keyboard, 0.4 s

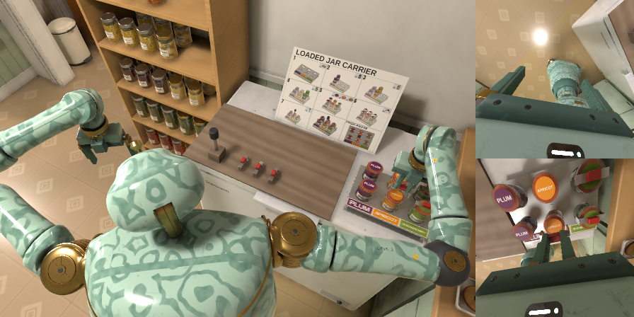R 462 812 486, 0 100 0, 88 0 -48, 21. L -398 720 552, 0 100 0, 99 0 10, 110. Base. Camera 968, -3 80 60, 100 4 0

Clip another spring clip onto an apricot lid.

R> d1 f26 w3 e1 x11
